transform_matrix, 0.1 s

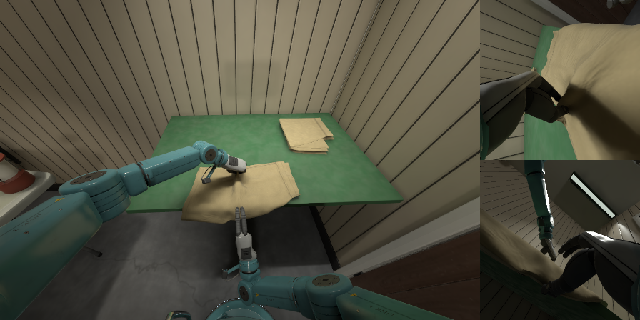R 422 2 -13, 99 12 -8, 8 0 100, 75, tips 15 2 125, 21 92 125, 4 92 125. L 611 13 27, 42 1 -91, -3 100 0, 0, tips 15 -40 123, 16 -58 124, 6 -45 63. Base. Head 0 45. Camera 150 0 564, 71 0 -71, 0 -100 0
right matrix: -0.123 0.081 0.989 0.422 0.992 0.004 0.123 0.002 0.006 0.997 -0.081 -0.013; gripper: 0.075; thumb: 0.015 0.002 0.125; index: 0.021 0.092 0.125; middle: 0.004 0.092 0.125
left matrix: -0.907 -0.030 0.420 0.611 -0.028 1.000 0.013 0.013 -0.420 0.000 -0.907 0.027; gripper: 0.000; thumb: 0.015 -0.040 0.123; index: 0.016 -0.058 0.124; middle: 0.006 -0.045 0.063
base: 0.000 0.000 0.000
head: -0.002 0.786

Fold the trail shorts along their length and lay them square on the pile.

right matrix: -0.122 0.082 0.989 0.427 0.992 0.004 0.122 0.003 0.006 0.997 -0.082 -0.013; middle: 0.004 0.093 0.125
left matrix: -0.907 -0.030 0.420 0.611 -0.027 1.000 0.013 0.012 -0.420 0.000 -0.908 0.027; thumb: 0.019 -0.067 0.110; index: 0.021 -0.030 0.110
head: -0.004 0.786
